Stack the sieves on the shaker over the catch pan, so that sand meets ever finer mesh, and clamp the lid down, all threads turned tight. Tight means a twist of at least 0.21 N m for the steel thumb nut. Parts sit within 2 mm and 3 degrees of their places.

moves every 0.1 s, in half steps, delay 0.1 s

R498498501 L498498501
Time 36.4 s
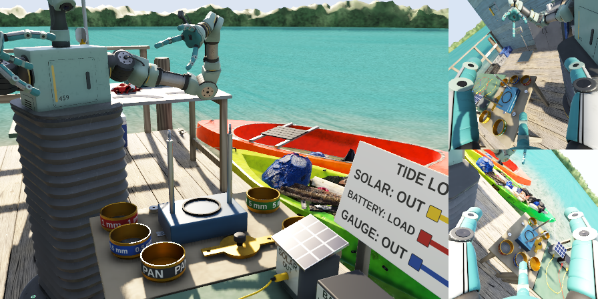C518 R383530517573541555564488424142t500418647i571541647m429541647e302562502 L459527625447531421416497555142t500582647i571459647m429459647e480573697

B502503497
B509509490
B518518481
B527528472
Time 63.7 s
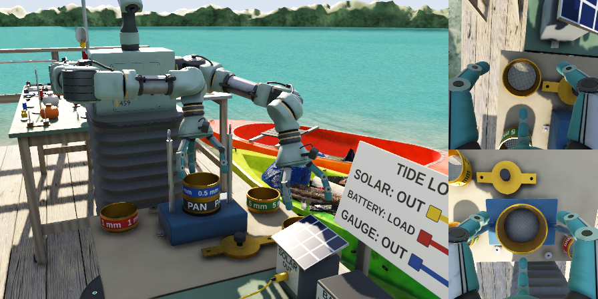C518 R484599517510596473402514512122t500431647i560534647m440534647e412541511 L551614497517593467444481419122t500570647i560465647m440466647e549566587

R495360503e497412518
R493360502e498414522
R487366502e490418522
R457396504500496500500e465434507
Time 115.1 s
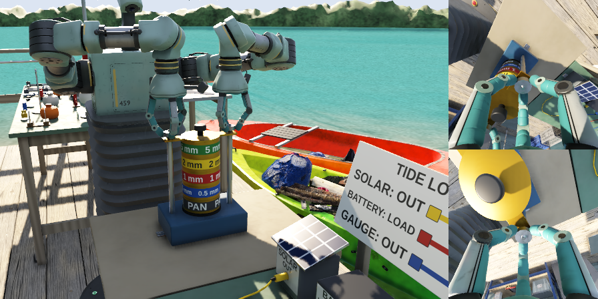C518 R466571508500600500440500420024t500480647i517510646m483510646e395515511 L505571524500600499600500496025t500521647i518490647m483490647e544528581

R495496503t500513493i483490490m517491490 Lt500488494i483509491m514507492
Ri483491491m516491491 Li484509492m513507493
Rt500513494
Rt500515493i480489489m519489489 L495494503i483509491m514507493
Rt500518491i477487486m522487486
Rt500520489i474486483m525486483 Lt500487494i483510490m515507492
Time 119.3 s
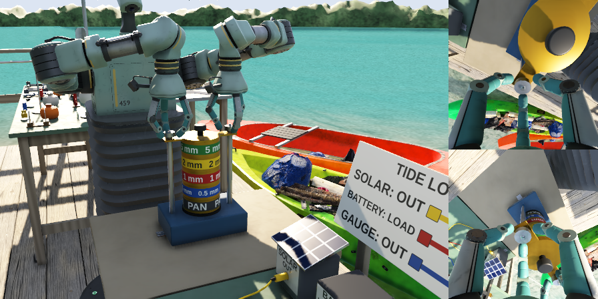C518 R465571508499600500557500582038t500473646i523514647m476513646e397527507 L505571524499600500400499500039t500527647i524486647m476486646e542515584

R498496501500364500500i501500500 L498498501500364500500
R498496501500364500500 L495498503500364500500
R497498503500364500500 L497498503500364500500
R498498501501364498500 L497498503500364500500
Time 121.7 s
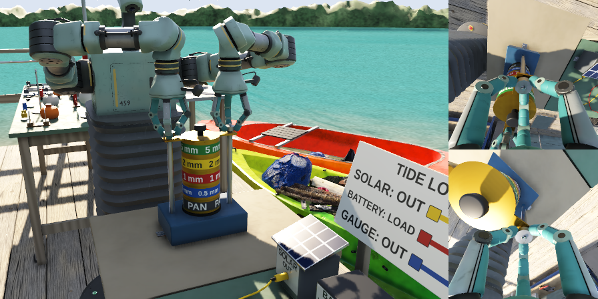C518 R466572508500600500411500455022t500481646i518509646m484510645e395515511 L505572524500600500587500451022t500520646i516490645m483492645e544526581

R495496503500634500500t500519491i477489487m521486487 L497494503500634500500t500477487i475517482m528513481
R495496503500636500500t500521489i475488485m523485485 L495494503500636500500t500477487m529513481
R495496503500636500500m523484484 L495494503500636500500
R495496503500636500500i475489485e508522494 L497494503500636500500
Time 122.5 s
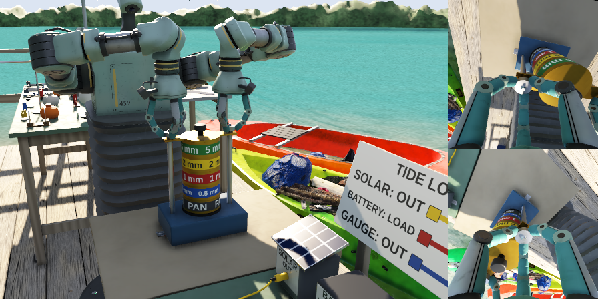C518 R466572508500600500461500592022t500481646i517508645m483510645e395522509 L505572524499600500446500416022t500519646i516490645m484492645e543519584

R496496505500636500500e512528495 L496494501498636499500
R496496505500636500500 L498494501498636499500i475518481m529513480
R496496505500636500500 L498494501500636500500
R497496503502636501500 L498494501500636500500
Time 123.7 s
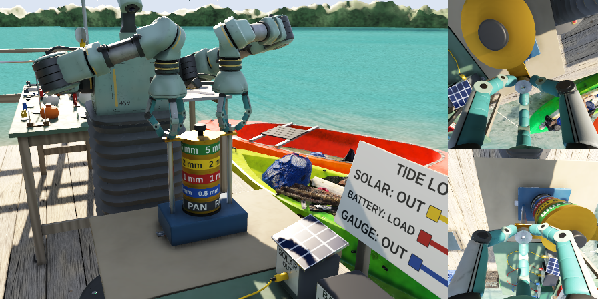C518 R465571508499600500600501491027t500479646i519509646m481511646e398533506 L505571524500600501451499587027t500522646i518489646m481491646e540512585

R498498501500390500500t500494500i504503500m495503500 L497498503500390500500t500505500i504498500m496496500
R498498501501372498500i504503500 L498498501500372500500i504498500m496497500e505520491
R498498501501366498500 L498498501500366500500i503499501
R498498501500364500500i502502500e497482503 L498498501500364500500t500501501i502499501
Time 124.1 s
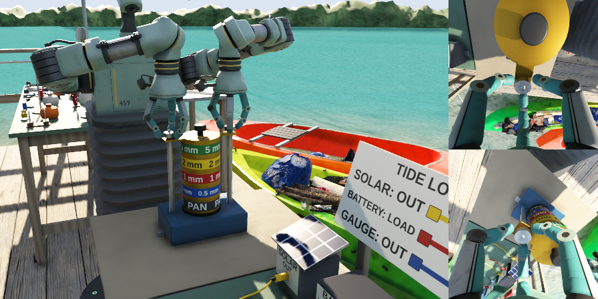C518 R466571508500600500585500552038t500473646i523512646m476514646e397529507 L505571524500600501409499540037t500527646i522487646m477487646e541514585

R496498501500364500500 L498498501500364500500
R496498501500364500500 L497496503500364500500
R498496501500364500500 L497498503500364500500
R498496501500364500500 L497498503500364500500t500501500
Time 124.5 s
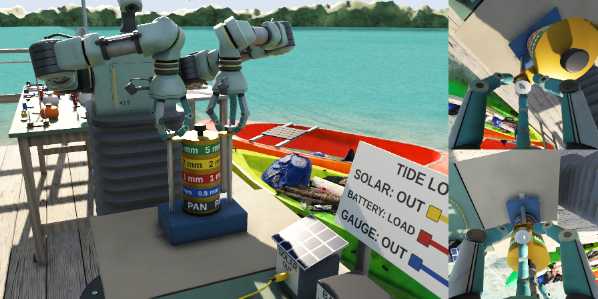C518 R465572508500600500519500598040t500472646i524514646m476514646e396525508 L505571524499600500408499460039t500527647i524486647m476486646e542516584

R497498503500364500500 L498498501498364499500
R498498501501364498500 L498498501500364500500
R498498501501366498500 L498496501500364500500
R496496501500366500500e499490504 L498496501500364500500
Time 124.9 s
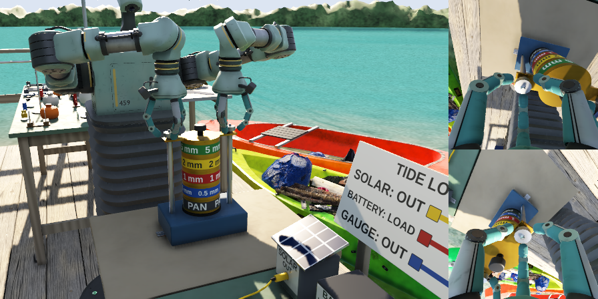C518 R466572508500600500441500581040t500472646i524514646m476514646e396521509 L505571524499600500467499406039t500528647i524486647m476486646e543519584

R495496503500364500500 L498498501500364500500
R497498503500364500500 L496498501500364500500
R498498501500364500500 L496498501500364500500
R498498501500364500500 L495496503500364500500e498526485
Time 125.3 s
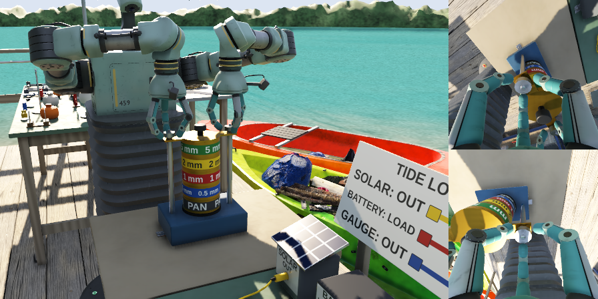C518 R465571508500600500401500512040t500472646i524514646m476514646e395518509 L505571524500600499547500412039t500528647i524486647m476486646e543522583

R498496501501368498500t500504500i497499500m503498500 L497496503500368500500t500495500i496502500m503501501
R498496501501388498500t500510500i491495500m509495500 L498498501500388500500t500494500m508505501
R498496501500414500500t500508497i490495496m510494496 L498498501500414500500t500494500i496503500m504502500
R495498503500448500500t500502500i499500500m501499500 L498498501500448500500t500494500i496503500m505503500
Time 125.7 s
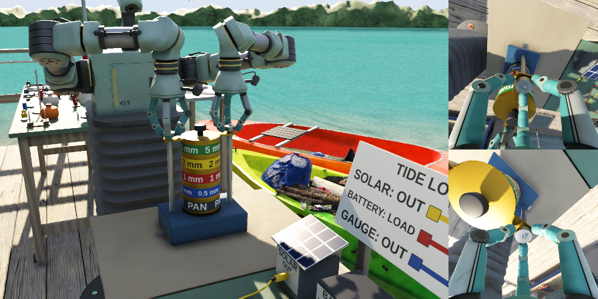C518 R466571508500600500419500441028t500479646i520511646m480511646e395515511 L505571524500600499594500467031t500523647i521488647m480489647e544526581

R495498503t500502500i498499500m501499500 Lt500495500i496503500m504502500
Rt500515494i483489492m518491492 Lt500495498i495503498m506503498
Rt500527485i468481478m532482478 Lt500487494i485508492m516509491
R496498501500500500500t500532479i463479469m536480469 Lt500480489i477513485m524514484
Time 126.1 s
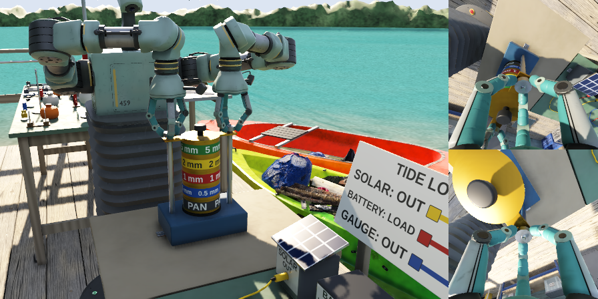C518 R466571508500600500430500429023t500480646i517510645m483509645e395515511 L505571524500600500599500483025t500521647i518490647m483490647e544527581

Rt500529481i466481472m533481473 L495496503t500483491i480511488m521513487
Rt500525486i470483478m529484479 Lt500484492i481511489m520511488
R496496501500504500500t500526484i469482476m531483476 L495494503500504500500
R496496501500524500500t500526485m531483477 L495494503500522500500t500484492i481512488m521511487
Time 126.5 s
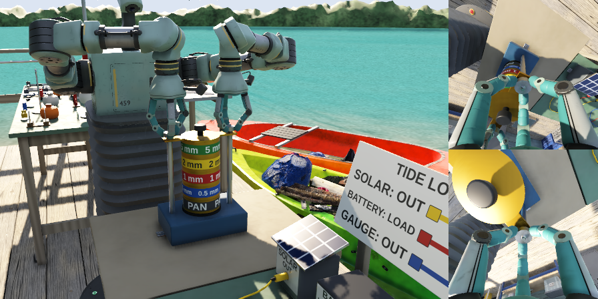C518 R466572508500600500430500429022t500481645i517510645m484508645e395515511 L505572524500600500598500483022t500519646i517490646m483491646e544527581

R496496501498548499500i469482477 L495494503500548500500
R496496501498584499500 L495496503501584498500
R496496501498612499500 L495496503501612498500t500486493i484511490m519508489
R495496503500628500500e504522493 L495494503500630500500t500484492i482512489m522510488
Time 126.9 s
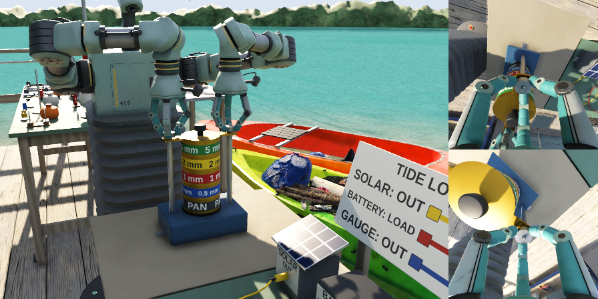C518 R466572508500600500411500455022t500481645i517510645m484508645e395515511 L505572524500600500588500452022t500519646i516490646m483492646e544526581

R495496503501634498500t500525485m530484478 L497494503500634500500t500488495i487509493m516506492
R495496503501636498500 L497496503500636500500t500487494i486510492m517507491
R495496503500636500500 L497496503500636500500t500486493i484511490m519508489
R495496503500636500500 L497496503500636500500i485511491m518508490
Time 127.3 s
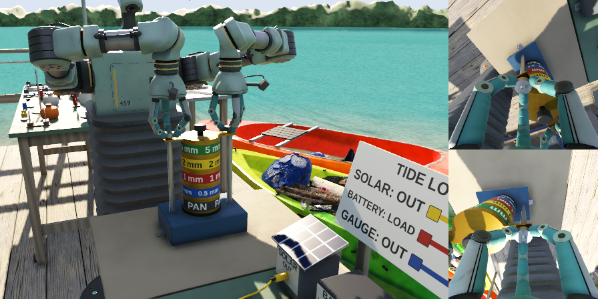C518 R466572508500600500406500533022t500481645i517509645m484509645e395518509 L505572524500600500525500403023t500520646i517490646m483491646e543522582

R495496503500636500500 L498496501500636500500t500484493i483512490m520509489
R495496503500636500500 L498494501498636499500t500482491i480513487m523510486
R495496503500636500500t500526485i468486477m529481477e510526494 L498494501498636499500t500481490i479514486m524511485
R497496503500636500500 L498496501498636499500t500484492i481513489m521509488
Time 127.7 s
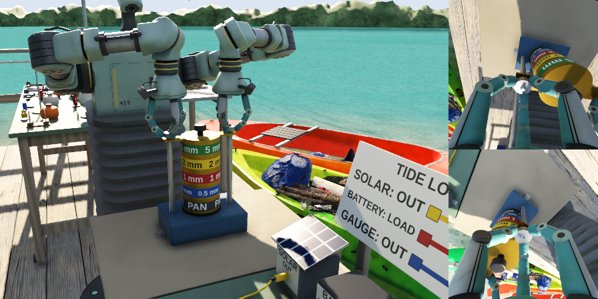C518 R466572508500600500460500592021t500481645i517507645m485510645e395521509 L505572524499600500446500416022t500519646i517490646m484491646e543519583

R497496503500636500500 L498496501501636498500t500487494i485511491m518508490
R497496503500636500500 L498494501501636498500i486510492m517507491
R497496503500636500500t500525486i468487478m528480478 L496494501501636498500i484511491m519508490
R497496503500636500500 L496496501500634500500t500484492i482513489m521509488
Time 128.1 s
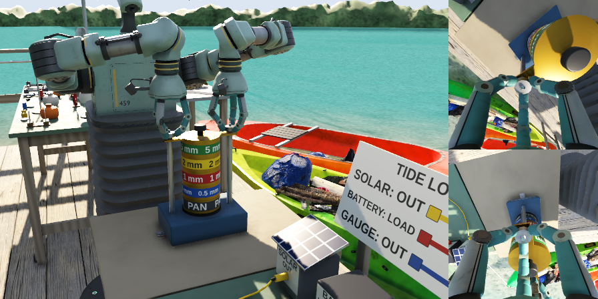C518 R466572508500600500540500591021t500481645i517507645m484510645e396525508 L505572524500600501402500482023t500519646i517490646m483491646e542516584

R497496503500636500500 L496496501500636500500t500486494i484512491m519508490
R497496503500636500500e514536496 L496496501500636500500t500484493i482513489m521509488
R497496503500632500500t500519490i475489485m522484485 L496494501500632500500t500487494i485511491m517508491
R497496503501612498500t500507497i491496496m508494496 L496496501500612500500t500496498i495504497m506503497
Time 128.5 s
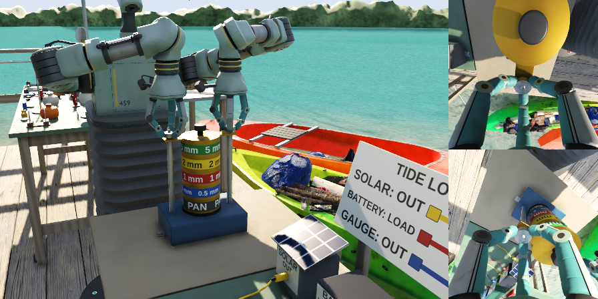C518 R466572508499600500595501533021t500481645i517508645m484509645e397530507 L505572524500600500419500559022t500519646i517490646m484491646e541513585

R497496503500582500500t500499500i501500500m500501500 L496496501500584500500t500501500i501500500m499500500
R495498503500528500500t500498500i502501500m499501500 L496496501500530500500t500502500i502499500m499499500
R495498503500476500500t500497500i502501500m498501500 L495496503500476500500t500503500i503499500m498498500
R496498501500424500500t500496500i503502500m498501500 L495496503500424500500t500504500i504498500m498497500
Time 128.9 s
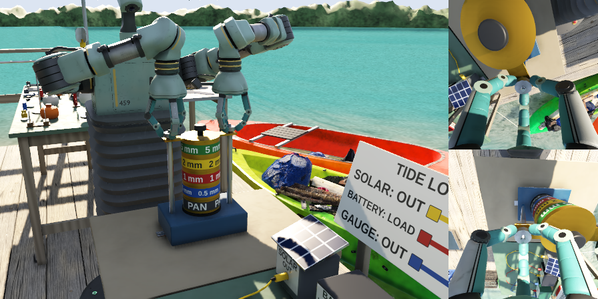C518 R466572508500600500600500492027t500479646i519509645m481511646e399533506 L505572524500600500450500587027t500522646i519489646m481491647e541512585

R498498501500390500500t500495500i504503500m496502500 L498498501500390500500t500505500i504497501m495496500
R498498501500372500500t500496501i504504501m495503501 L498498501500372500500t500504500i504498501
R498498501500366500500 L498498501500366500500m497498500e505524491
R498496501500364500500m498501501 L497498503500364500500
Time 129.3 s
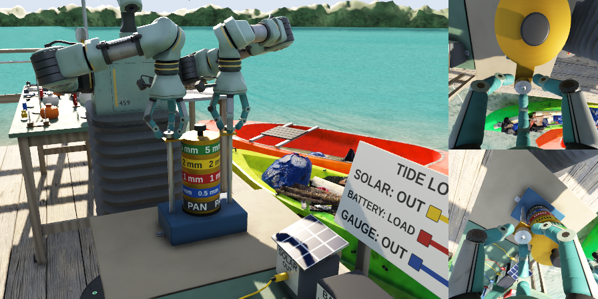C518 R465572508499600500585501553037t500473646i523512646m477513646e397530507 L505572524500600500408500540038t500527646i523487647m476487647e541513585

R498496501500364500500t500499500 L498498501500364500500
R498496501500364500500i501501500 L498496501500364500500
R496498501500364500500 L498496501500364500500
R496498501500364500500 L497498503500364500500
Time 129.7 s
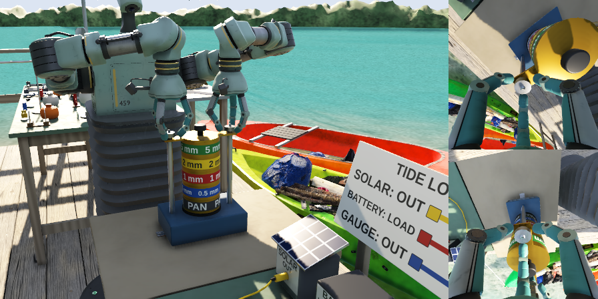C518 R466572508500600500518501598039t500472646i524513646m476514647e396524508 L505572524499600501408500460039t500527646i524487647m476486647e542517584

R496498501500364500500e499488504 L497498503498364499500
R497498503500364500500 L497498503500364500500
R497498503500364500500 L498496501500364500500
R498496501500364500500 L498496501500364500500
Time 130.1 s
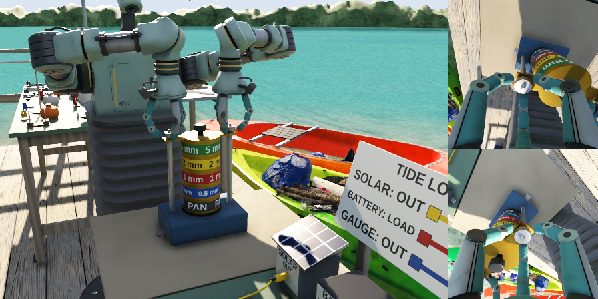C518 R465572508500600499440500580040t500472646i524514646m476514647e396521509 L505572524499600500467500405039t500527646i524487647m476486647e543520584

R498496501500364500500 L498498501500364500500
R498496501500364500500 L496498501500364500500
R497498503500364500500 L496498501500364500500
R498498501502364501500 L496498501500364500500
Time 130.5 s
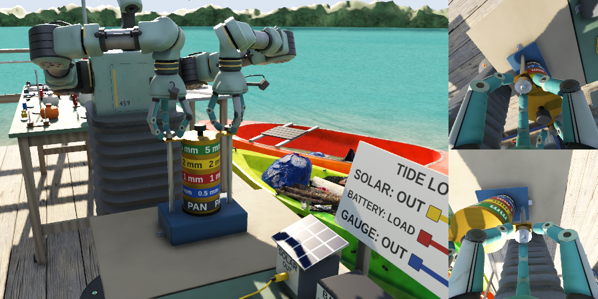C518 R466572508500600499401500510040t500472646i524514646m476514647e395517510 L505572524499600500547500412039t500528646i524487647m476486647e543522583

R498498501500368500500t500504500i497498500m504497499 L498498501500368500500t500496500i496502500m504502500
R498496501500388500500t500510500i491495500m505497499 L498498501500386500500t500495500i495502500
R496498501501414498500t500505500m505497500 L497496503500412500500t500495500i495503500m505502500
R496498501500448500500t500505500i496498500m504498500 L497496503500448500500t500495500i495503500m505502500
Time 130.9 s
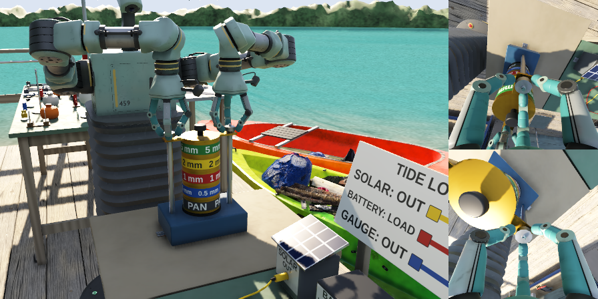C518 R466572508500600500420500440030t500478647i520511647m479512646e395515511 L505572524500600499595500468032t500524646i520488647m479488647e544526582

Rt500500499i501500500m504498500 L495496503500476500500t500495500m504503500
R497498503500492500500t500506498i493496497m506497497 Lt500497499i496502498m503502498
Rt500516493i480488489m517490490 Lt500489494i485508491m514508492
Rt500519491i476486486m521487487 L496498501t500481489i476513484m523513485
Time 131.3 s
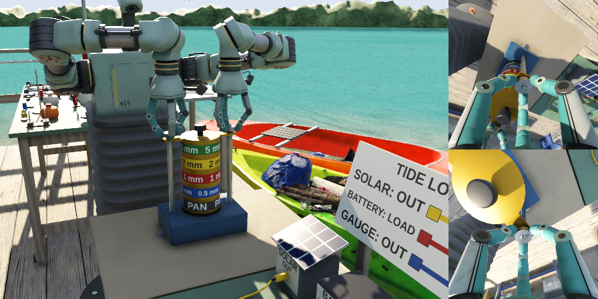C518 R466572508500600500431500427025t500480646i518510647m483510646e395514511 L505571524500600500599500484025t500522647i517490647m482490646e544527581

R495496503500504500500t500520490i475485484m523486485 L496496501500504500500t500476487i472516480m527516481
R495496503500522500500t500523487i472484480m527484481e504514495 L495496503500520500500t500469480i464521469m535520471
R495496503500544500500i471484479m528484480 L495494503501544498500t500469480i463521468m536520470
R495496503500576500500t500526484i467482475m531482476 L497494503501576498500t500469480i463522467
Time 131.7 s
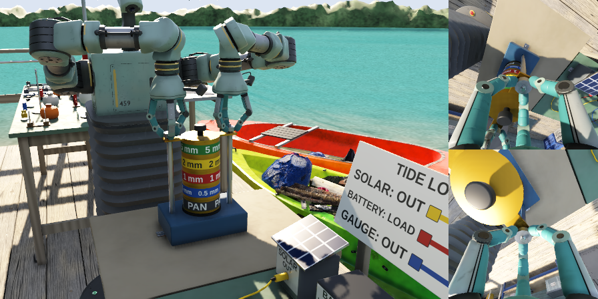C518 R466572508500600500426500432022t500481646i517508646m483510645e395514511 L505572524500600500598500478021t500519645i516490645m483492645e544527581

R495496503500600500500t500523487i470485479m527483480 L495494503500600500500m537518469
R495494503500616500500t500524486i468485477m528482479 L497494503500614500500t500474485i469521475m533514477
R495494503500620500500t500527484i465483473m531480475 L495494503500620500500t500478488i474519480m529511482
R495494503500622500500t500530481i462481468m534478470 L495494503498622499500t500477487i472520478m531511480
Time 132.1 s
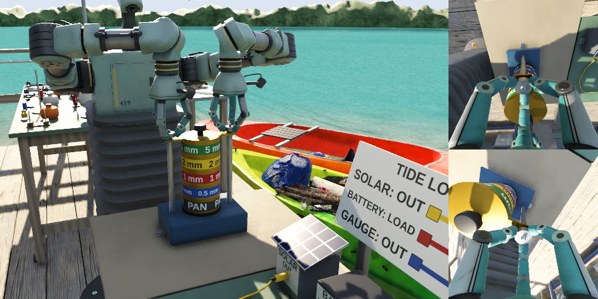C518 R466572508500600500401500485021t500481645i517508646m484510645e395517510 L505572524500600500569500427021t500519645i515489645m483493645e543524582

R495494505500622500500t500531479i461481466m536477468 L495494503500622500500t500478488i474520480m529511482
R495494505500622500500i461481466 L497494503500622500500
R496494505500622500500t500528482i463483471m533479473 L498494501500622500500m528511482e496492499
R496494505498622499500t500531479i461482466m536477468 L498494501498622499500
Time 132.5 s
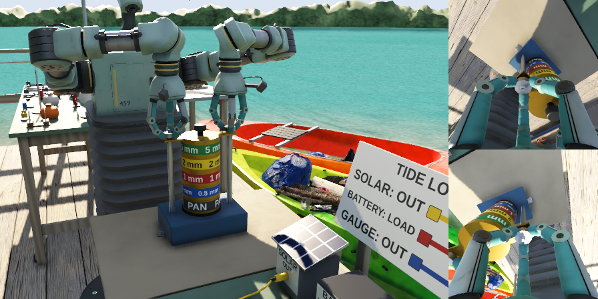C518 R466572508500600500417500555021t500482645i516508646m484510645e395519509 L505572524500600500501500400022t500519645i516490646m483492645e543520583

R496494505498620499500t500531480e508524494 L498496501498620499500
R496494505500602500500 L498494501498602499500t500477487i471521477m530512480
R496494505500582500500i461482467 L496494501500582500500t500474485i468523473m534514476
R496494505500568500500 L496494501500568500500
